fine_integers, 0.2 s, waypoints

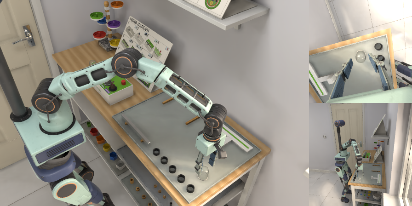R 432 -492 83, 0 1 -100, -100 1 0, 61. Base. Camera -151 -935 1058, 44 60 -67, 80 -60 0
43209,-49152,8323,-22139,22262,107,6105,0,0,0

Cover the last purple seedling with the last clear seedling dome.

43144,-49084,5098,-22159,22273,78,6034,-55,-8,0
